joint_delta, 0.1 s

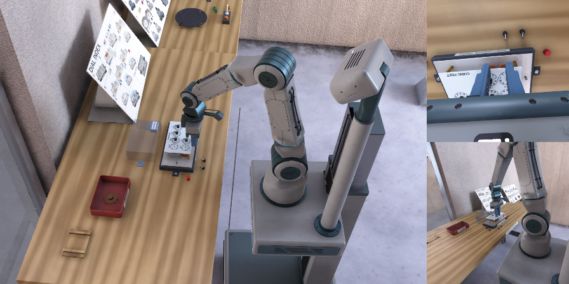R joints 0 8 -26 130 5 43 -25, 376 -146 95, 0 0 -100, 8 100 0, 23. Torso joints 487. Base. Camera 309 1080 1489, 0 -66 -75, -100 -2 2

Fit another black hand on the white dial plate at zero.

R498501507574508426498500 B500500500
